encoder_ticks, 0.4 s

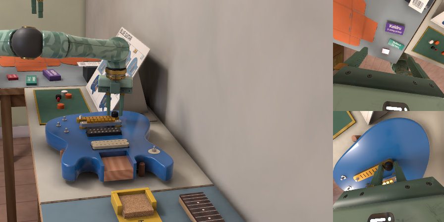R joints 123 59 -120 76 -106 96 -83, 556 -463 85, 0 0 -100, 92 -40 0, 30. L joints 146 53 -111 94 163 -129 85, 490 319 292, 0 0 -100, 0 -100 0, 110. Torso joints 236. Base. Camera -8 -1820 627, 46 82 -34, 88 -47 7
3442,2723,678,2911,839,3143,1106,30,3710,2650,779,3116,3897,583,3018,110,236,0,0,2048

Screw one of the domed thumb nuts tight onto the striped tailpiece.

3465,2712,642,2906,863,3130,459,30,3712,2650,779,3115,3898,582,3018,110,236,0,0,2048
